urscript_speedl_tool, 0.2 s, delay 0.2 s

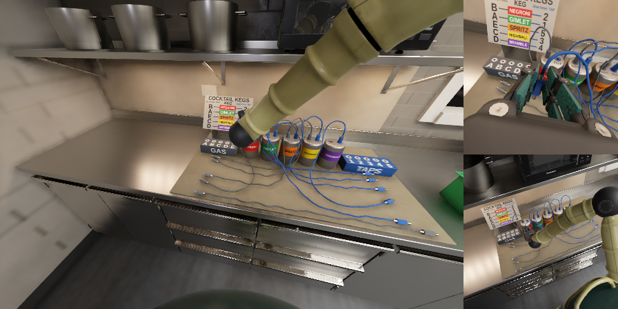R 52 344 629, 8 47 88, 97 16 -17, 18. Base. Camera 603, 0 60 80, 100 0 0

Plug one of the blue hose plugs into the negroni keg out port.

speedl(in_tool([0.062, 0.081, 0.138, -0.05, 0.64, -0.19]), a=5)
rq_move(254)
set_base([0.000, 0.000, 0.00])
